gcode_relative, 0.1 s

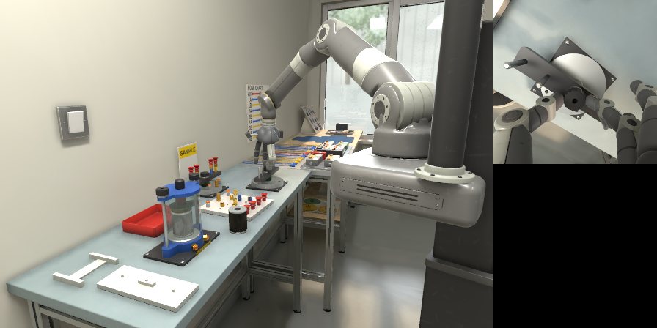R 684 -261 945, 5 1 -100, 82 -58 4, 33, tips 0 -30 176, 30 94 176, 0 27 178, -30 95 176. Base. Camera -173 772 1257, 67 -71 -22, -73 -69 -3

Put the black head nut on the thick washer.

G91 G1 X0.8 Y-0.1 Z-0.2 A-0.1 B0.7 C8.9 S38.0
